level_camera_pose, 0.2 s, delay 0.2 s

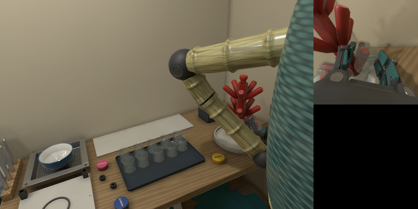R 433 565 862, 27 1 96, 71 67 -20, 62. Camera 673, -4 42 91, 100 9 0
R608641466527501596571567480062

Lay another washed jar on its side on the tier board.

R609635452528501596567571480062
